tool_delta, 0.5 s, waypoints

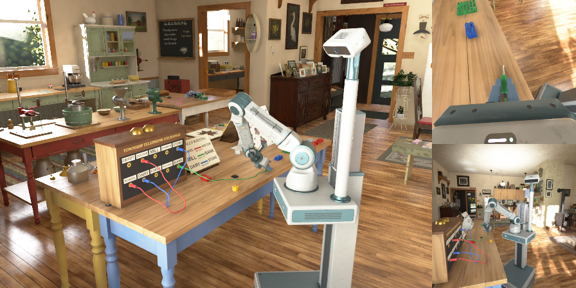R 310 730 2009, 58 67 47, 64 0 -77, 12. Base. Camera 746, 0 27 96, 100 1 0

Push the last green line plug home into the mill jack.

R539501377519496482488 B500500500
